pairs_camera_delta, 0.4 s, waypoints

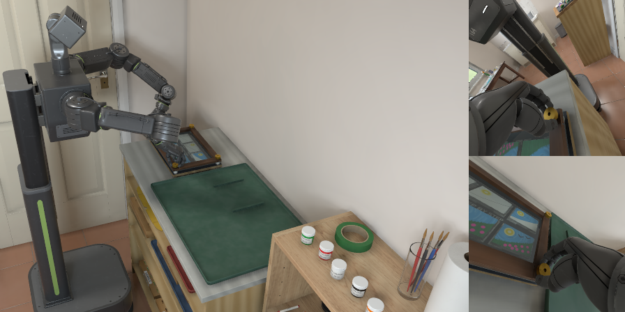R -252 35 2032, -6 85 52, 99 -1 13, 19, tips 13 23 104, 20 54 105, 5 55 104, -8 36 47, -18 35 42. L -389 -118 2263, -6 85 52, 64 -36 67, 17, tips 12 -24 104, 20 -54 105, 4 -53 104, -8 -36 47, -18 -35 43. Base. Camera 2000, 6 -85 -52

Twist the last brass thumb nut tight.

R: position x=+1 y=+0 z=-1 rotation rx=+1.0 ry=-19.2 rz=-11.8 grip=+3 thumb thumb_x=-1 thumb_y=-2 thumb_z=+0 index index_x=+0 index_y=+1 index_z=+0 middle middle_x=+0 middle_y=+3 middle_z=+0 ring ring_x=+0 ring_y=+0 ring_z=+0 little little_x=+0 little_y=+0 little_z=+0 | L: position x=+0 y=+1 z=-1 rotation rx=+1.4 ry=-19.0 rz=-11.8 grip=+3 thumb thumb_x=+0 thumb_y=+1 thumb_z=+0 index index_x=+0 index_y=-1 index_z=+0 middle middle_x=+0 middle_y=-2 middle_z=+0 ring ring_x=+0 ring_y=+0 ring_z=+0 little little_x=+0 little_y=+0 little_z=+0 | base forward=+0 left=+0 turn_left=+0.0
